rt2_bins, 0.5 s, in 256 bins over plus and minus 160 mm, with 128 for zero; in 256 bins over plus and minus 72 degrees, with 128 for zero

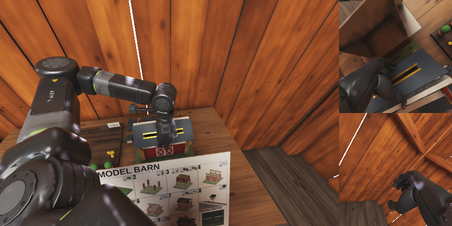R 408 -370 1291, 49 9 -86, 85 15 50, 40, tips 15 20 124, 21 74 125, 4 74 125, -12 75 122, -27 77 109. L 337 289 988, 43 46 -78, 55 55 63, 89, tips 15 3 125, 25 -102 125, 1 -101 126, -10 -40 66, -22 -39 60. Base. Head 35 42. Camera 66 47 1435, 60 43 -67, 57 -82 -1

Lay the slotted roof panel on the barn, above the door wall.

0 128 128 128 128 128 128 149 128 128 128 128 128 128 128 128 128 128 128 128 128 128 128 128 129 124 128 128 128 58 128 128 128 128 128 128 128 128 128 128 128 128 128 128 128 128 128 128 128 128
